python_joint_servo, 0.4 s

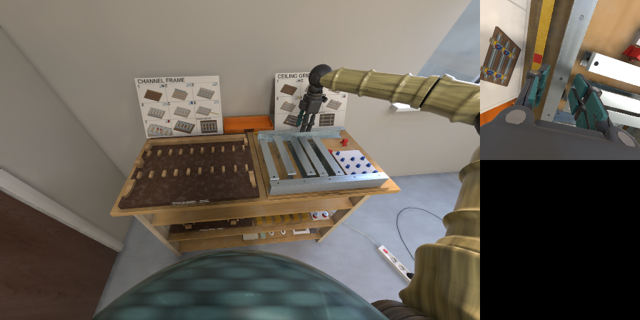R joints 112 48 66 89 105 83 -58, 820 -323 94, -1 0 -100, -100 -9 1, 46. Torso joints 553. Base. Head 0 46. Camera 131 0 553, 70 0 -72, 0 -100 0
arm.servo_j([1.955, 0.836, 1.145, 1.560, 1.837, 1.448, -1.011])
arm.gripper.move(0.046)
torso.move(0.553)
base.move(0.000, 0.000, 0.000)
head.move(0.000, 0.800)

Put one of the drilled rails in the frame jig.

arm.servo_j([1.930, 0.838, 1.132, 1.567, 1.819, 1.412, -1.008])
